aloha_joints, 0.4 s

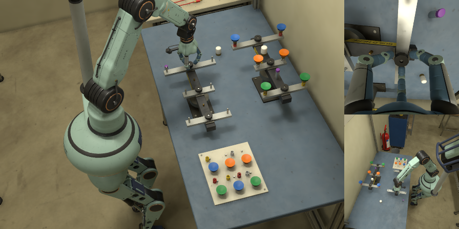R joints -33 25 111 -7 39 -28, 374 249 119, 0 0 -100, 41 91 0, 39, tips 0 -28 146, 24 14 146, -24 14 147. Torso joints 287. Base. Camera 95 -1209 1597, 7 62 -78, 97 -23 -9
[-0.574, 0.428, 1.938, -0.116, 0.673, -0.486, 0.28, 0.000, -0.028, 0.146, 0.024, 0.014, 0.146, -0.024, 0.014, 0.147, 0.287, 0.000, 0.000, 0.000]

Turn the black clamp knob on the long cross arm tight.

[-0.574, 0.428, 1.938, -0.116, 0.673, -0.483, 0.18, 0.000, -0.020, 0.147, 0.019, 0.010, 0.147, -0.017, 0.009, 0.147, 0.287, 0.000, 0.000, 0.000]
